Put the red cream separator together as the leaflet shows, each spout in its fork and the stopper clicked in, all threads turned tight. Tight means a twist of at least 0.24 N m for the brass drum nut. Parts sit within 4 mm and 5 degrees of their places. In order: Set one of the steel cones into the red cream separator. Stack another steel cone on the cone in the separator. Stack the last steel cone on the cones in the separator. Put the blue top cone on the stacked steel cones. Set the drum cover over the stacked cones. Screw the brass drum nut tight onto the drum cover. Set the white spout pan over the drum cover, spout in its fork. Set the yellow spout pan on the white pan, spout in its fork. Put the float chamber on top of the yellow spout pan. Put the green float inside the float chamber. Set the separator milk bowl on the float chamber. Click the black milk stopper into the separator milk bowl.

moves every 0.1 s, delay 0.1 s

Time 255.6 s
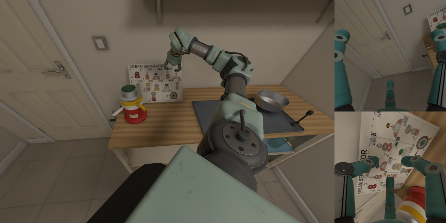C545 R511578432492579560485559421046t500469647i527516647m473515647e572549357 L392524258474509596596497526142t500582647i571459647m429459647e381566157 E448545

B480494425
B479494425
B479494427
R500497498501500500500 B481494431
R500498498 B483495438
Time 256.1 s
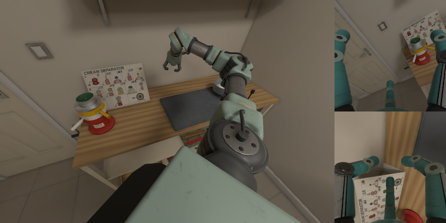C545 R511578433491579560485559421046t500469647i527516647m473515647e571549358 L392524258474509596596497526142t500582647i571459647m429459647e380566157 E448545

B486495448
B489496460
B493498473
B496499486
hold
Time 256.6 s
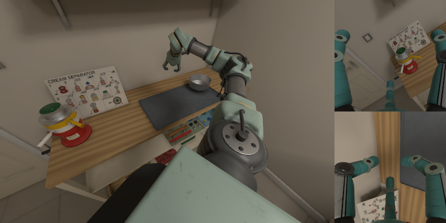C545 R510578433491579561485559421046t500469647i527516647m473515647e570549358 L391524258474509596596497526142t500582647i571459647m429459647e380566157 E448545

hold
hold
hold
hold
hold
